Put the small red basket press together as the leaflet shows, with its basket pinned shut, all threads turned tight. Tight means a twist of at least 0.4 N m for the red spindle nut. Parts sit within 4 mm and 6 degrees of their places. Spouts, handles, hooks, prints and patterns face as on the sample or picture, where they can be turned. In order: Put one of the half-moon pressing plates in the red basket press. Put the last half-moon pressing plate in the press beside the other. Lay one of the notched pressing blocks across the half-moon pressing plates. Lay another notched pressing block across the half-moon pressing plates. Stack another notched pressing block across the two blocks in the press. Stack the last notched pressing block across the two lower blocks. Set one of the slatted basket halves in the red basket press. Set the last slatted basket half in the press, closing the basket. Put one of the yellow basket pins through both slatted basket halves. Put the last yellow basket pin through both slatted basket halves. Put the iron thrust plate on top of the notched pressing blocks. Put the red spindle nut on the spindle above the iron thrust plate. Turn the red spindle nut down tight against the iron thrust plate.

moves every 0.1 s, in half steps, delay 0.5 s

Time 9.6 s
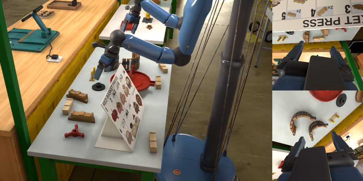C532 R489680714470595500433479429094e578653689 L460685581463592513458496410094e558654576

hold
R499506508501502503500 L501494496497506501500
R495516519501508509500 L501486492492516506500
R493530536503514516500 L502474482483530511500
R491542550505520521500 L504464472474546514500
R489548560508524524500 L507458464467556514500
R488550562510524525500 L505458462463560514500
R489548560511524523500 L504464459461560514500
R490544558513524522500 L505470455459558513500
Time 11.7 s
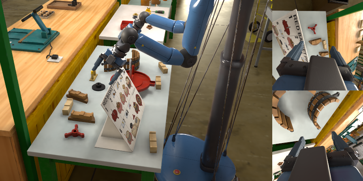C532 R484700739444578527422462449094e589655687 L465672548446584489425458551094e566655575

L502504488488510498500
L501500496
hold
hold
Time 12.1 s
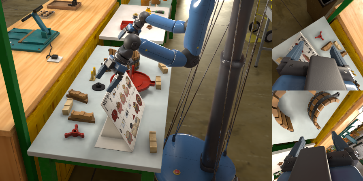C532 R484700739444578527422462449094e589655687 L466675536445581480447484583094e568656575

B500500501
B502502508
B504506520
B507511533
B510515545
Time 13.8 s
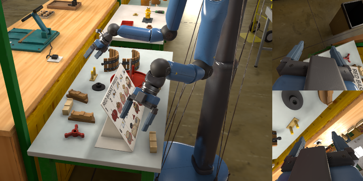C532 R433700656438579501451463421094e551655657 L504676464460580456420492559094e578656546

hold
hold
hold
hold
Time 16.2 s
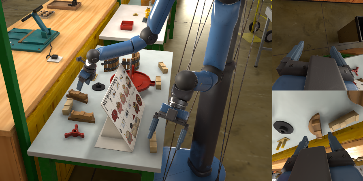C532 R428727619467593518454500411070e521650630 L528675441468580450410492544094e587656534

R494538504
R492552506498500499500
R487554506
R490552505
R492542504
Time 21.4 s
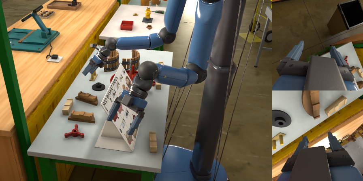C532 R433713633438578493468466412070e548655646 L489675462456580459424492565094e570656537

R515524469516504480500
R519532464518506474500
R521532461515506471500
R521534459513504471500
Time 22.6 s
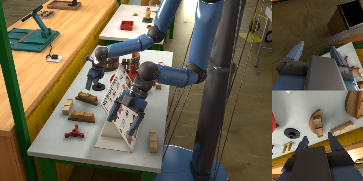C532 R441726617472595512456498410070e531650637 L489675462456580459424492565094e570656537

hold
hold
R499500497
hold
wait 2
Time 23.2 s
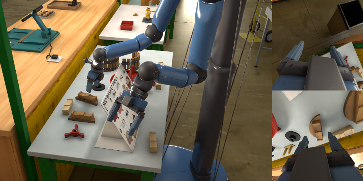C532 R442727615477597511455500410070e528649635 L489675462456580459424492565094e570656537

R499514502
R497530503501498498500
R495546502
R492554504
R494556504
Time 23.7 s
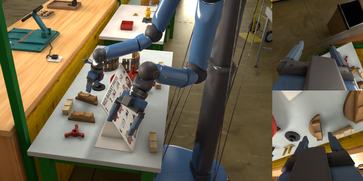C532 R442727614476597511455500410070e528648635 L489675462456580459424492565094e570656537

R495550502
R497536501
R497524501
R499512502
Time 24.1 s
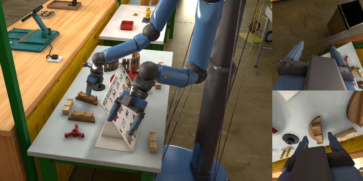C532 R441735615477597512456501410070e524647634 L489675462456580459424492565094e570656537

hold
hold
hold
hold
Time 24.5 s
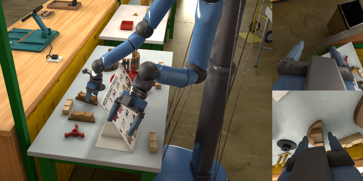C532 R440745615477597512456500410070e515641631 L489675462456580459424492565094e570656537

hold
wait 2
R502500501500500500460
R502500501500500500460
R500498500500500500460
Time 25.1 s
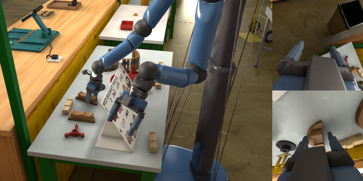C532 R440746615477597512456500410070e513640630 L489675462456580459424492565094e570656537

R500498500
R500500500500500500460
R500500500500500500460
R500498500500500500463
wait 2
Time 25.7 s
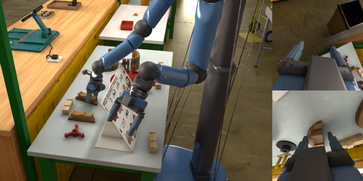C532 R440746615477597512456500410066e513640630 L489675462456580459424492565094e570656537

hold
hold
hold
R500484500
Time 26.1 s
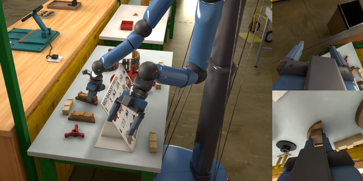C532 R440746615477597512456500410032e513640630 L489675462456580459424492565094e570656537

R500466500
R507450509499504502500
R519438518499508502500
R532430529499514504500
R542424538499518504500
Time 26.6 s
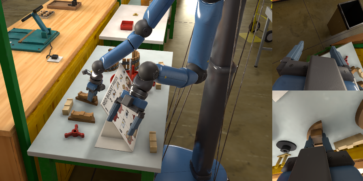C532 R440745615477597512456501410031e513640630 L489675462456580459424492565094e570656537

R548422545499522504500
R547420547499522504500
R549420547500522506500
R551422546499522508500
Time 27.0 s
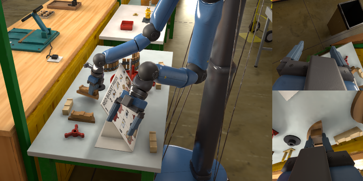C532 R443734618477597512452499412031e525647635 L489675462456580459424492565094e570656537

R555426549499522510500
R556428550499522510500
R560430551499522515500
R560434553498522516500
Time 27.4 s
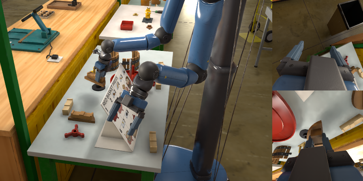C532 R453717627476596514439496421031e542654641 L489675462456580459424492565094e570656537

R564438553500522519500
R568442552499524521500
R574450548499524521500
R583458542498526516500
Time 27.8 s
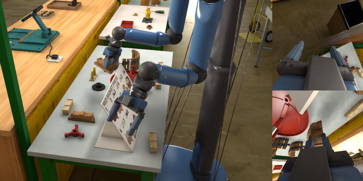C532 R465700638471594516428490432031e557656646 L489675462456580459424492565094e570656537

R592476529498526512500
R598494516495528507500
R594518504494530500500
R585540494492530493500
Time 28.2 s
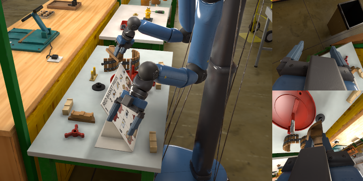C532 R479687649460589521420477445031e576655650 L489675462456580459424492565094e570656537

R560558487492530487500
R535568485493530483500
R511576483492528480500
R494580481493528478500
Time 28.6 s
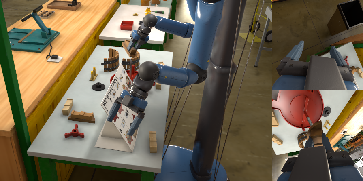C532 R500683655459587527412469464031e599647655 L489675462456580459424491565094e570656537

R486580480494526476500
R483580481493526478500
R482576485492524480500
R481568487493518485500
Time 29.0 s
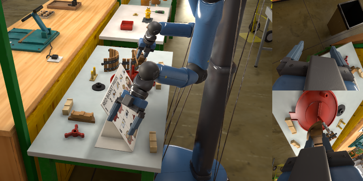C532 R512697652474592530404477486031e603644662 L489675462456580459424492565094e570656537

R482548491497510490500
R486528497499504496500
R493512502
hold
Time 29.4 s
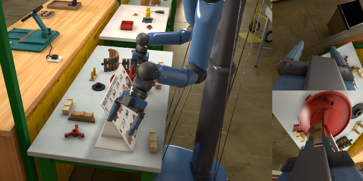C532 R508715648496596528400494507031e589651656 L489675462456580459424492565094e570656537

hold
hold
R496504501502500501500
R491510501
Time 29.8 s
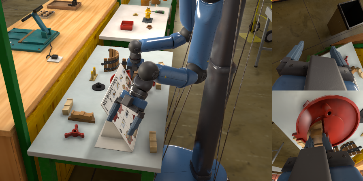C532 R505725647505597525401501514031e579654652 L489675462456580459424492565094e570656537

R491516501501500503500
R496518501
R500516500
R500512500
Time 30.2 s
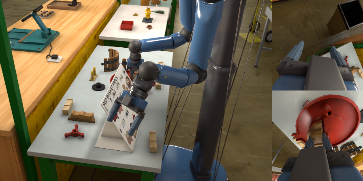C532 R505725647504597525401501514031e579654652 L489675462456580459424492565094e570656537

R500508500
R500502500
hold
hold
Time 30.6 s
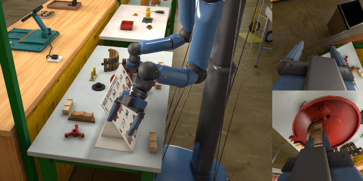C532 R503729647503597526401499514031e577654652 L489675462456580459424492565094e570656537

R500500500500500500514
hold
hold
hold
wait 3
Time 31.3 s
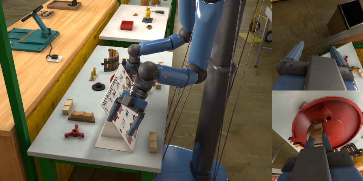C532 R503730647503597526401500514031e577654651 L489675462456580459424492565094e570656537

hold
R501484498
R499468496
R500452494
R498442493501504503500
R486440493506524513500
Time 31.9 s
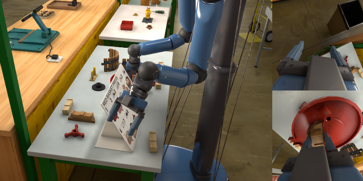C532 R503731647503597526401500514045e577654651 L489675462456580459424492565094e570656537

R472444494508546524500
R464448493509558535500
R464452493505560540500
R464454493500560542500
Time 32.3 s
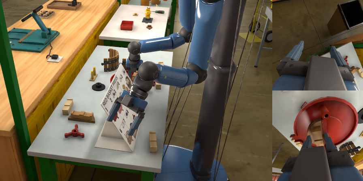C532 R503724646503597526401499514045e578654652 L489675462456580459424492565094e570656537

R465454496495560543500
R464454493490556545500
R465456492483554547500
R465458492477554545500
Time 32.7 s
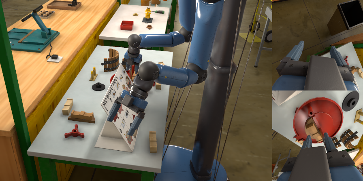C532 R498712645495595531411482542045e577654653 L489675462456580459424492565094e570656537

R461460490472552543500
R459462490465550543500
R462466488462548540500
R464474487461542533500
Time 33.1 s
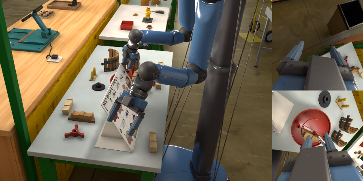C532 R490702643478592534448460575045e577654654 L489675462456580459424492565094e570656537

R468480489463534527500
R475488493472524518500
R485494495484514509500
R492498497492506506500
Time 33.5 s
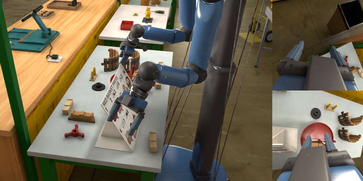C532 R482693641460588527495469595045e579654654 L489675462456580459424492565094e570656537

hold
hold
hold
B500500498
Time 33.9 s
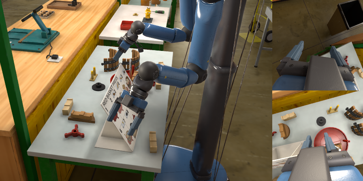C532 R475688639449584516525496597045e580654653 L489675462456580459424492565094e570656537

B500500492
B499500482
B499500473
B499500464
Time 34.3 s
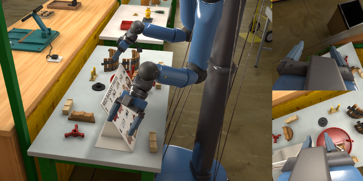C532 R474688639447584514527501596045e580654653 L489675462456580459424492565094e570656537

B499500456
B499500448
B498499441
B498499435
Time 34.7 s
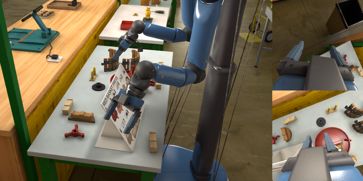C532 R476688643448584517531500595045e582654653 L484676466455580461427491568094e568656537

B498500430
B498500426
B498500423
B498499420
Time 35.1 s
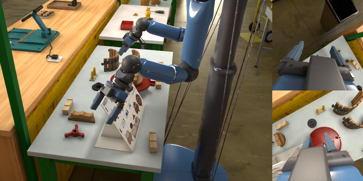C532 R484688658451584524544500590045e590654654 L467675482450580468437491577094e561656540

B498500420
B498500420
B498500421
B498499423
